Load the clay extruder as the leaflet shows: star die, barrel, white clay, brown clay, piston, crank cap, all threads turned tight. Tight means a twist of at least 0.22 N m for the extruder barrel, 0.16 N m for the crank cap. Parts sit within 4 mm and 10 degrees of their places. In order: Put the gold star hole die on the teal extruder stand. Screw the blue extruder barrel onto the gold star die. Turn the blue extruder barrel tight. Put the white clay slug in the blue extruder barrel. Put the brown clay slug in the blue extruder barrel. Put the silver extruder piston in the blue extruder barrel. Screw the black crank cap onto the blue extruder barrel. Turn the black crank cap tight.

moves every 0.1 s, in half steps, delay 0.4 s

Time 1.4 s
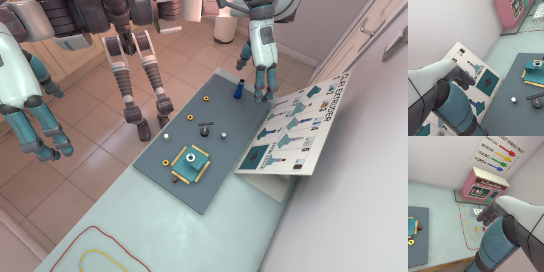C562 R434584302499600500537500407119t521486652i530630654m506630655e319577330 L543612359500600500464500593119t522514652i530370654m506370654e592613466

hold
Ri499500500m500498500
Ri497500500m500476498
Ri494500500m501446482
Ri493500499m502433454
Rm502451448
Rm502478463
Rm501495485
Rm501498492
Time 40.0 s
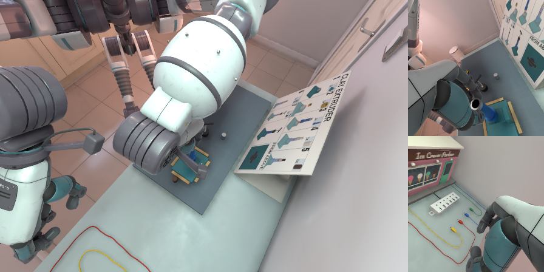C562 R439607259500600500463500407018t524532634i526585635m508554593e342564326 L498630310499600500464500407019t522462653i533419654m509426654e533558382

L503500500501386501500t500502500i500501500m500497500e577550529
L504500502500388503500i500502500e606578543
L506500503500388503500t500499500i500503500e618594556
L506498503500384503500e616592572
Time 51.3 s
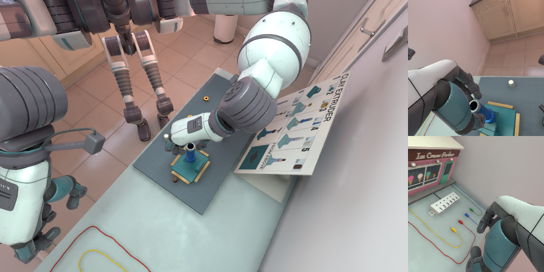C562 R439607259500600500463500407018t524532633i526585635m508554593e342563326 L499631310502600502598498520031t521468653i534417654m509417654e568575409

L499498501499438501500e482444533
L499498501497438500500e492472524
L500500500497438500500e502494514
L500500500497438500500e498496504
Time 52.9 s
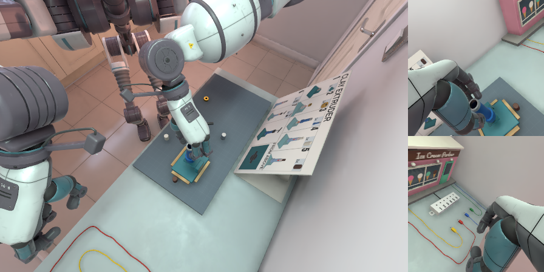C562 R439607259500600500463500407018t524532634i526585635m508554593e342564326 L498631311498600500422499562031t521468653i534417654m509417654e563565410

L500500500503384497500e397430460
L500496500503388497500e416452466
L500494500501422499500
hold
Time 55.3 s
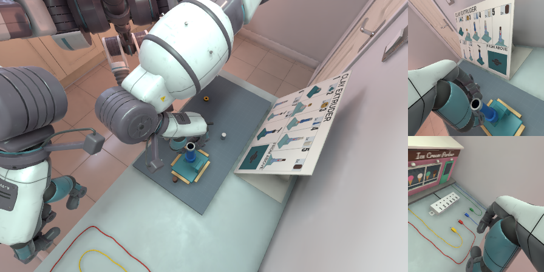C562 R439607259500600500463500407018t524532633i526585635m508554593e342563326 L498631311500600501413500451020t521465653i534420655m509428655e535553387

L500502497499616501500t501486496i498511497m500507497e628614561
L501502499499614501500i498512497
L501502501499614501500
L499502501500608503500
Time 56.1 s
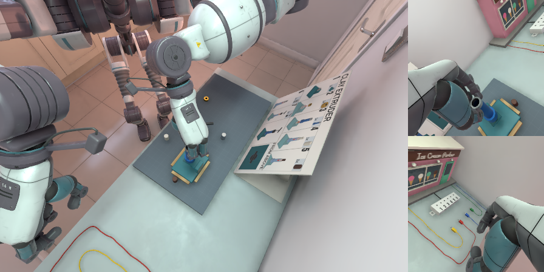C562 R439607259500600500463500407018t524532633i526585635m508554593e342563326 L499631311502600501452500588013t521458653i534420655m508430654e567570411

L499504499501582504500
L497504497501582504500t503485495m500504498
L497504497501584501500
Re500500500 L496504498501586501500e494544464
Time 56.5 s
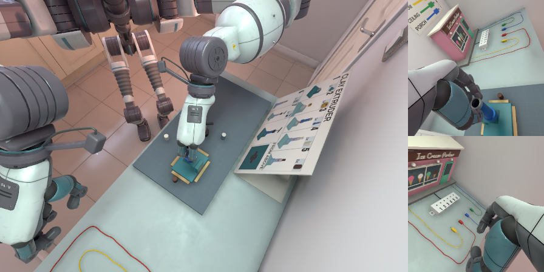C562 R439607259500600500463500407018t524532634i526585635m508554593e342563326 L499630311502600500515499599013t520459653i534421655m508430653e577581422

L496504501503588503500
L496504501504592502500e472536433
L496504501504602499500
L497504503504610499500e448528406
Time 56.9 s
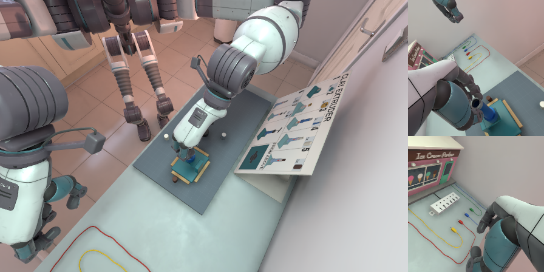C562 R439607259500600500463500407018t524532634i526585635m508554593e342563326 L499631311501600499567500574013t520459653i534421655m508430653e580591422

L497504503504614499500e435518399
L497504503504616499500t504485496e427498401
L496504504506618497500e420488405
L497502506504612496500e422478417
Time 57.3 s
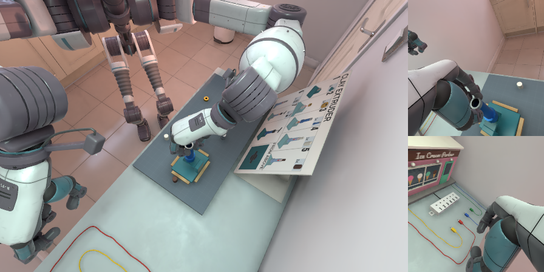C562 R439607259500600500463500407018t524532634i526585635m508554593e342563326 L499631310500600498599500517013t520458652i534421655m508430653e575599411

L496502507504596496500e431456435
Re501502499 L497502506503582494500e440428460
L497502506503576494500e439388475
L497500506503578494500t505483495m500502499e428360488
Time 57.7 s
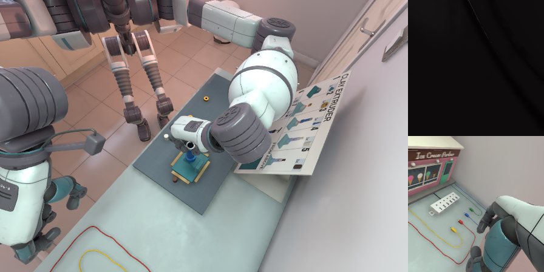C562 R439607259500600500463500407018t524532634i526585635m508554593e342563326 L499631310498600498581500441013t520459653i534422655m508430653e562600392

L498498507502580496500e421356495
L500498506502586496500e421374500
L500500506502596496500e429402501
L501498504500594494500e453432506
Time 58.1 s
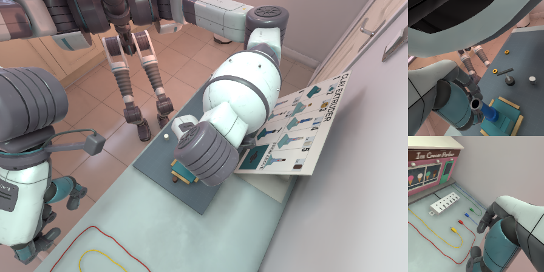C562 R439607259500600500463500407018t524532634i526585635m508554593e342564326 L498631310498600499536500407013t520460653i534423654m508431653e550587383

L501498504502560496500
hold
hold
Lt501483495m500501500
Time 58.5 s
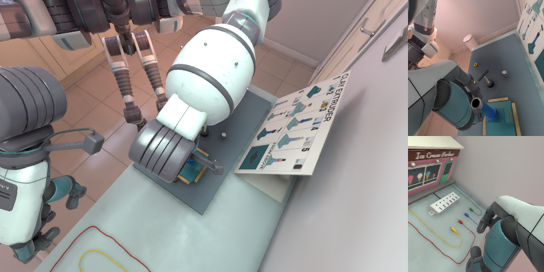C562 R439607259500600500463500407018t524532634i526585635m508554593e342564326 L498631310498600500474500403013t522460653i534421655m508431653e536563382

Lt502485496
L503500503500496497500t501493498i499504499
L503500503499494499500t501500500i500499500m500500499
L503500503500492500500t500501500m500499500
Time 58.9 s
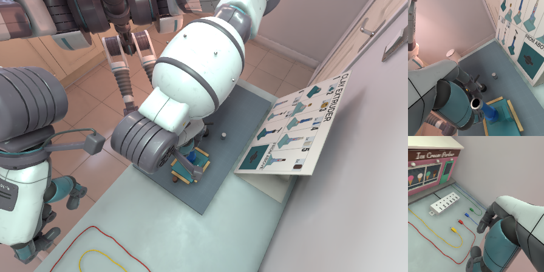C562 R439607259500600500463500407018t524532634i526585635m508554593e342564326 L498631310499600501457500410013t522459653i534421655m508431653e533559382

L501500501501490499500i500499500
L503500500501480499500t501500500i500499500m500498500e494496500
L503500500501466499500t501501500i500498500m500497500
L503498500500436500500t501505500i500495500m500492500e507506502
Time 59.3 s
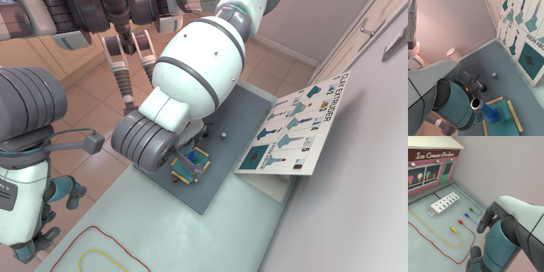C562 R439607259500600500463500407018t524532634i526585635m508554593e342563326 L498631310499600500459499409015t522461653i534420655m508431653e533559382

L504500502500406500500t500507500m500488501e521510508
L506500500500390500500t500506499i500498499
L504500502501386501500t499502500i499501500m501494501e571542529
L504500502500386503500t500499500e600570543
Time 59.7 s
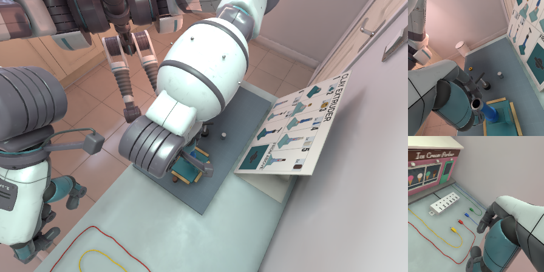C562 R439607259500600500463500407018t524532634i526585635m508554593e342564326 L498631311500600500476500403019t522463653i534419655m508428653e533559382

L504500502500386503500e616590556
L506498500500386503500t500499500e615596567
L504498502501384504500
L503496503498382504500
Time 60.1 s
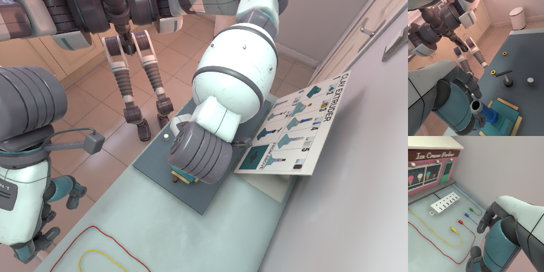C562 R439607259500600500463500407018t524532634i526585635m508554593e342564326 L498631310501600500548499412032t522469653i534416655m509417654e540562385

L501494504498382504500e568478611
L498496504497386503500
L500496503497394503500e532444599
L499498501497402503500
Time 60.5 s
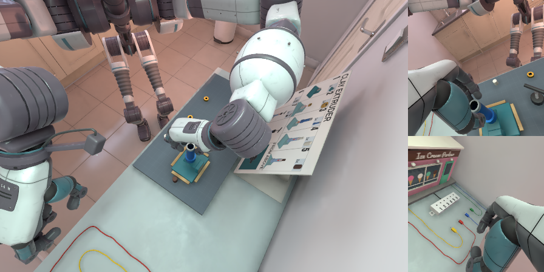C562 R439607259500600500463500407018t524532634i526585635m508554593e342564326 L499632310502600501596499473031t522468653i533417655m509417654e561578398

L500496500497418503500e496426566
L499498501497430503500
L499498501496438501500e479432539
L500500503497440500500e488460528
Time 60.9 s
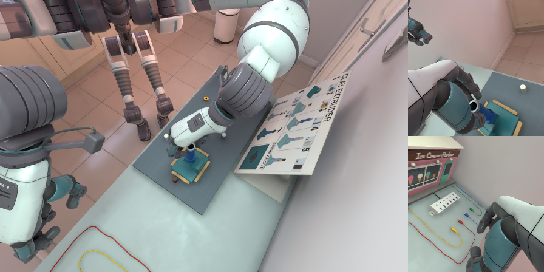C562 R439607259500600500463500407018t524532634i526585635m508554593e342564326 L498631311501600501588498547031t522468653i533417655m509417654e571571417

L501500501499438499500e497484517
L501500501500438500500e500496506
L500500500500438500500e496494498
L499498499499434499500e490490490
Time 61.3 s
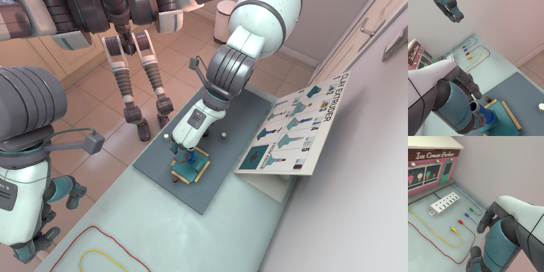C562 R439607259500600500463500407018t524532634i526585635m508554593e342564326 L498631311500600501556500583031t522468653i533417655m509417654e568557428

L499500499499426499500e488498476
L499498499499420499500e490514460
L499502499499410499500e489534436
L499502499500398497500e480548409
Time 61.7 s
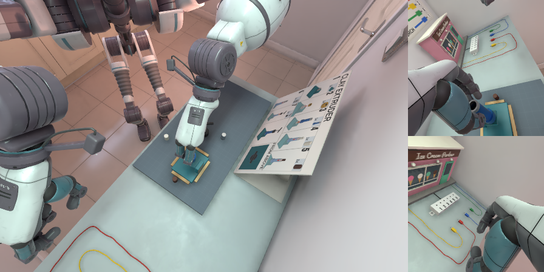C562 R439607259500600500463500407018t524532634i526585635m508554593e342564326 L498631311499600501517499599031t522468653i533417655m509417654e568554429

L499500499500386497500e468560387
L499500499501382499500e447540385
L499502499501380499500
L497500500502382496500e415486407
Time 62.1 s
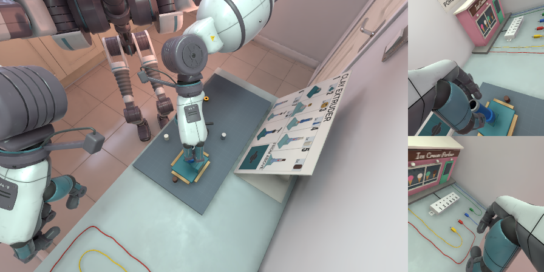C562 R439607259500600500463500407018t524532634i526585635m508554593e342564326 L498631311499600500460499592031t522468653i533417655m509417654e566557422

L499502501504382496500e408472419
L501500501504382496500e402448439
L503498500504382496500e403444451
L501496501503382497500e408448460
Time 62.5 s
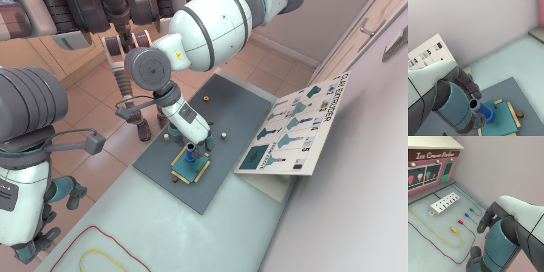C562 R439607259500600500463500407018t524532633i526585635m508554593e342563326 L498631310497600499406498534031t522468653i533417655m509417654e558565402

L501496501503406497500e437472471
L501496499503448497500
hold
hold
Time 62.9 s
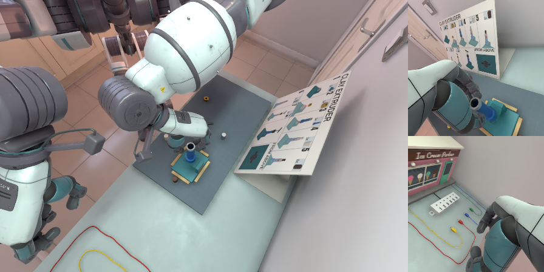C562 R439607259500600500463500407018t524532633i526585635m508554593e342564326 L498632311499600499411499455031t522468653i533417655m509417654e541558389

hold
L499498501500504500500t500499500i500503500m500501500
L499498501500506500500t500495500i500506500m500504500
L501500501500508500500
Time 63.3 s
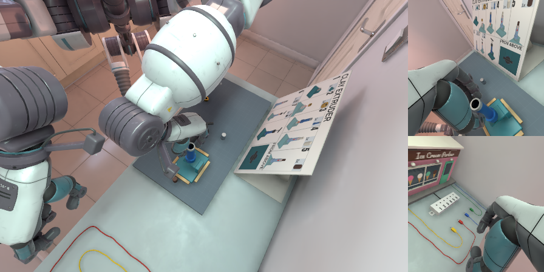C562 R439607259500600500463500407018t524532633i526585635m508554593e342564326 L499631311500600500430500429031t522468653i533417655m509417654e533554385

L501500501500506500500i500506499m500504500
L500500500500506500500t499496500i500501499m500504500
L500500500500506500500t499501500m500504501
L500500500500508500500m500504500
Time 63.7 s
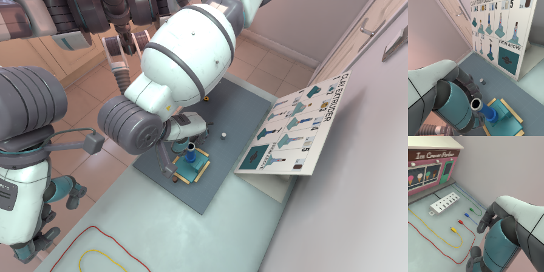C562 R439607259500600500463500407018t524532634i526585635m508554593e342564326 L498631311500600500428500431025t522465653i533420655m509419654e533554385

L500498500500510500500m500505500
L500498500500522500500i500499500m500506500
L500500500500540500500m500505500e509488516
L499500499499568501500t501495499i500501500m500502499
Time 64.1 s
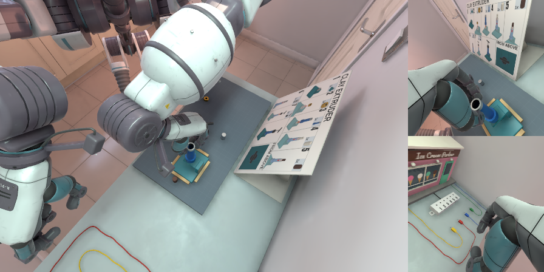C562 R439607259500600500463500407018t524532633i526585635m508554593e342564326 L498631311500600501425500434021t521464653i534421654m509424655e533554386

L497500500497590500500t501485496i499507498m499505496e537484542
L499500499497602500500t502477493i499511497m499509495
L499500499499604499500t502477492i498513496m499510495
L499500496500604500500t502479493i498514496e591544557
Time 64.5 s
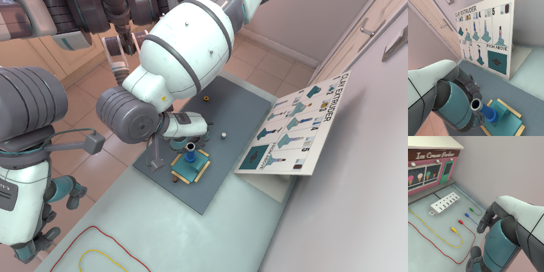C562 R439607259500600500463500407018t524532633i526585635m508554593e342564326 L499631311500600501413500451020t521465653i534420654m509429655e535553387

L497500497499604501500e611588555
L501502499500604503500i498515495e616612556
L501502501500604503500t502480493i498516495m500509496
L499502501500604503500
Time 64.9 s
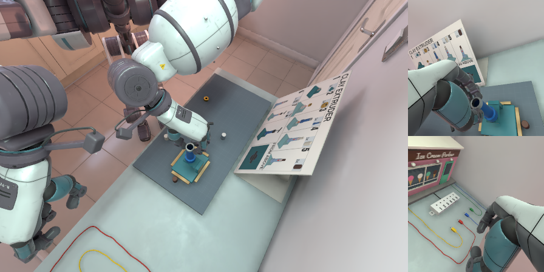C562 R439607259500600500463500407018t524532634i526585635m508554593e342564326 L498631311501600501402501519012t522458652i534420654m509431653e544552397

L496502501500604503500e571560576
L497502500500600503500e559554568
L497504500498596504500
L497504500498590504500e535550541
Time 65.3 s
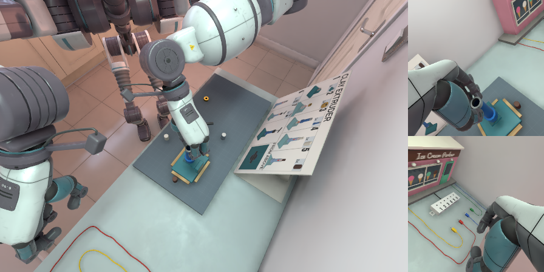C562 R439607259500600500463500407018t524532634i526585635m508554593e342564326 L499631311501600501440500580012t522458652i534420655m509431653e565569408

L500504500501584504500
L497504500503582503500
L497504500503580503500
L496504498501580501500t501478493m499507497e501546477
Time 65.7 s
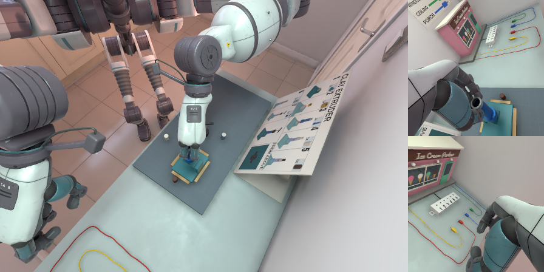C562 R439607259500600500463500407018t524532634i526585635m508554593e342564326 L499631311501600500505500600012t522458652i534421654m509432653e576580421

L497504500503578503500
L497504500504576502500e485536454
L497504500504574502500
L497504503503572500500
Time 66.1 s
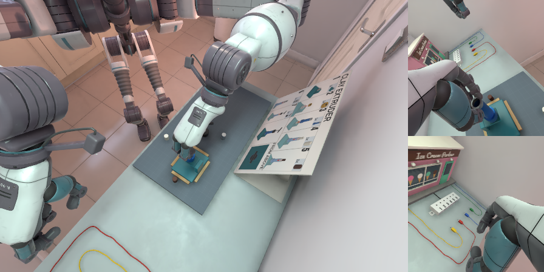C562 R439607259500600500463500407018t524532634i526585635m508554593e342564326 L499631311501600499558500582012t522459652i534421654m509432653e580589424

L498504504503572500500e472522444
L497504506504572499500
L497504506504572499500
L497504506504572499500e456508432
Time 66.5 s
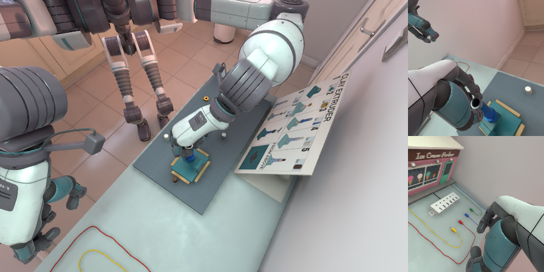C562 R439607259500600500463500407018t524532634i526585635m508554593e342564326 L499631310500600499591501542011t521458652i534421654m508432653e578596416

L498506504504572499500
L497506506506572497500t504478493e450488438
L497506506504572496500
L498504507503572497500e450486443
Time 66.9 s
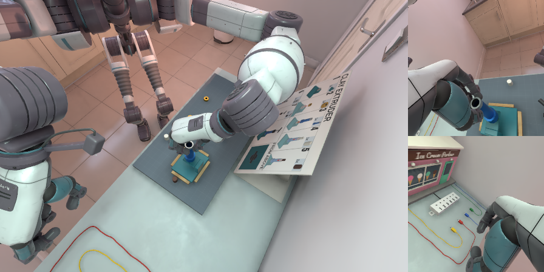C562 R439607259500600500463500407018t524532633i526585635m508554593e342564326 L499631310499600498600501493011t520458652i534421654m508432653e572601404

L500504506503572497500
L500504506503572497500t505476492i498513496m500505498e452466457
L497504506503572494500e452434466
L496500507503572494500e445390480
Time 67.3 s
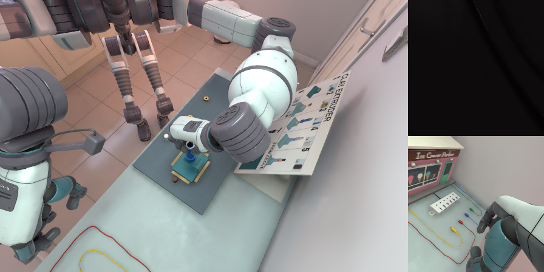C562 R439607259500600500463500407018t524532634i526585635m508554593e342563326 L498631310499600498585500447011t520459653i534422654m508433653e563600392

L497500506502572496500e437368488
L500500506502572496500e431368493
L501500507502572496500t503475491m500502499e431386496
L503500506502572496500e438410498
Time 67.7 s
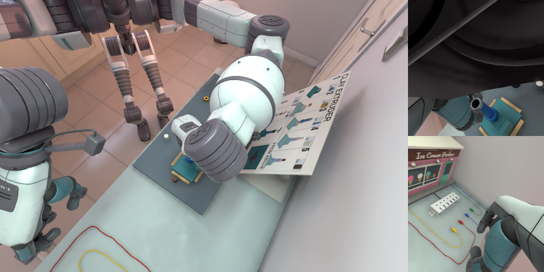C562 R439607259500600500463500407018t524532634i526585635m508554593e342563326 L498631310499600499549500413011t521460653i534423654m508434653e554594384

L504500504502572496500e450432503
L504500504502572496500t498476491i498515495m500499500e465452503
L503500500500498500500e504504502
Le511516498
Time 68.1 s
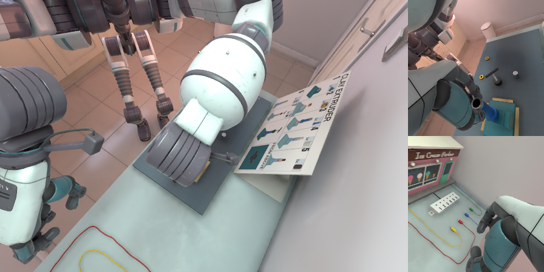C562 R439607259500600500463500407018t524532633i526585635m508554593e342564326 L498631310499600500501500400011t525460653i534422654m508436652e541570382

hold
hold
Lt497478492i497517495
hold
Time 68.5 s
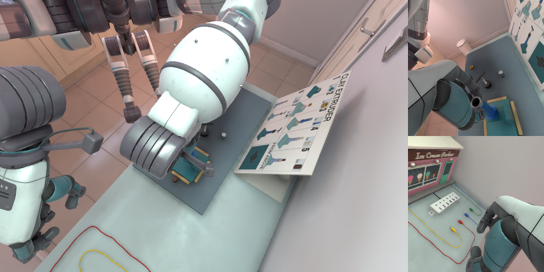C562 R438607259500600500463500407018t524532633i526585635m508554593e342564326 L497631310498600499482499402010t525458652i534420655m508435652e535561382

L501500504501506499500
L501500504500516497500e494490503
L503498506500522497500e490484501
L501498507500526497500e490480504
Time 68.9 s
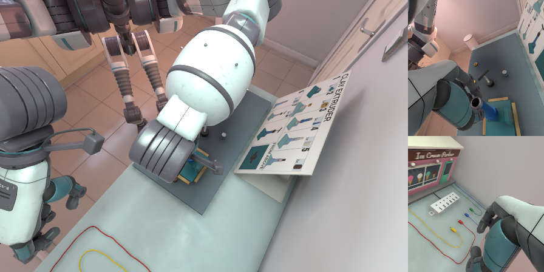C562 R439607259500600500463500407018t524532634i526585635m508554593e342564326 L498632310498600500483499401010t524458652i534420655m508435652e536563382

L504498507500526497500t495478492m501498501
L504498507500526497500e494484505
L504498507502518496500
L501500499500494500500t496477492i498520494m501498502
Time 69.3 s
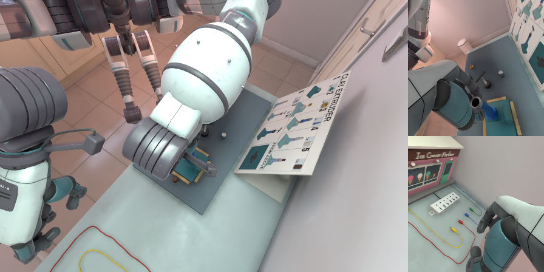C562 R439607259500600500463500407018t524532634i526585635m508554593e342564326 L498632310499600500473499404010t525458652i534420655m508436652e535561382

hold
hold
Lt502479492i497521493m500499501
hold
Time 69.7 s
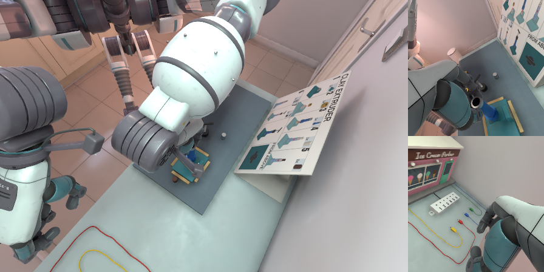C562 R439607259500600500463500407018t524532634i526585635m508554593e342564326 L498631311500600500459500409008t520457652i533419655m509437651e534559383

Ri500501501 Lt503478492i496521493m500500501
Rt501496506i499507509m500500508
Rt500482517i501522519m499507530
Rt502467519i505536517m499536553
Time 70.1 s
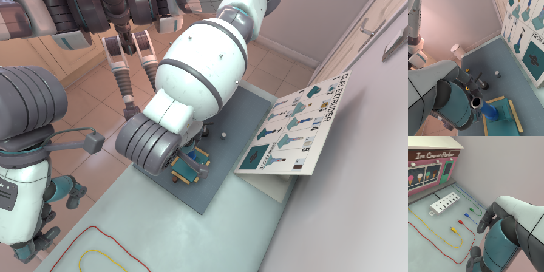C562 R439607259500600500463500407018t524532633i526585635m508554593e342564326 L497632310498600500465499406007t519456652i535420655m509436652e534560382

Rt500466512i507533508m502567551
Rt499474503i503515501m506564531
Rt497487499i503504500m500537507 Lt504477492i497522493m500499501
Rt497494499i502503500m499518500
Rt498497499i502503499
